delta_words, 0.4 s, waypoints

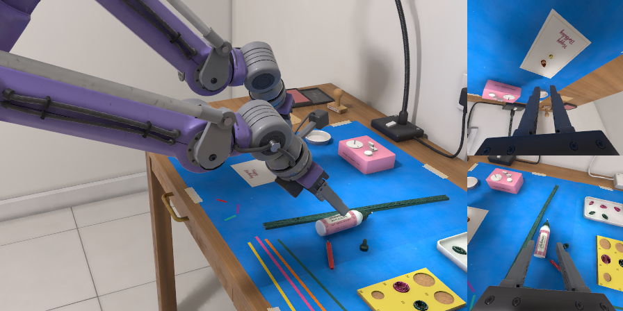R 171 513 800, 54 75 37, 55 1 -84, 44. L 107 502 1057, 26 80 53, -90 0 44, 20. Camera 1339, 0 47 88, 100 0 0

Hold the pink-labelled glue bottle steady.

R right 5 down 5 away 10 tipaway 0 L right 0 tipaway 0
